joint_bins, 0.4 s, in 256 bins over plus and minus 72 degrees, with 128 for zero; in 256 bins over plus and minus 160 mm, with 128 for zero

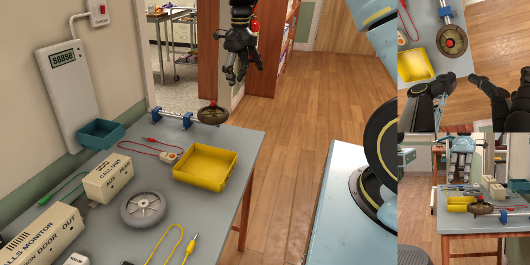R joints 32 35 -20 100 15 49 40, 515 -497 227, 0 1 -100, -17 -99 0, 26, tips 0 -30 175, 30 122 159, 0 20 176, -30 122 159. Torso joints 512. Camera 194 363 563, 42 -74 -53, -88 -48 -2

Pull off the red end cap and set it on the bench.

116 133 116 125 138 130 185 60 128 128 128 128 128 127 128 128 128 128 128 127 128
